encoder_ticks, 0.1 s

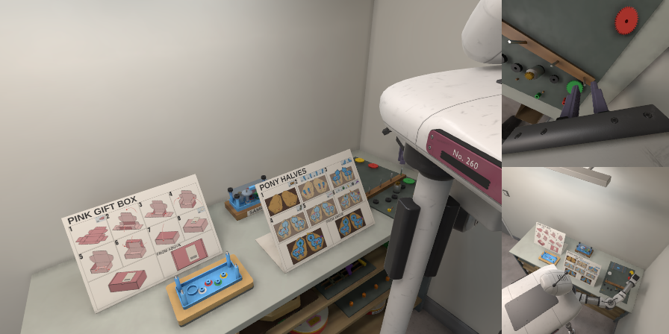R joints 53 90 -88 64 -91 90 -66, 850 -228 107, 2 1 -100, 98 -22 1, 21. Torso joints 663. Base. Camera -270 436 730, 89 2 -46, -3 -100 -9
2648,3067,1045,2777,1014,3077,1293,21,663,0,0,2048

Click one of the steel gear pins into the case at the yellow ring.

2647,3057,1034,2775,1002,3063,1294,21,664,0,0,2048
